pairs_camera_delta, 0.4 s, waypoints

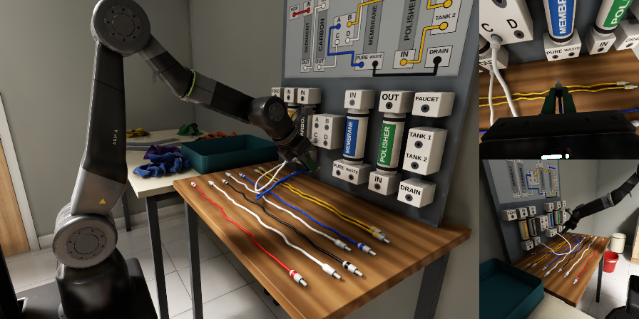R 207 21 791, 61 63 49, 43 26 -87, 12. Base. Camera 1171, -1 -96 -29

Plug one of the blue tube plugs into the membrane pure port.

position x=+55 y=+21 z=+36 rotation rx=+0.3 ry=-4.2 rz=-1.9 grip=-12
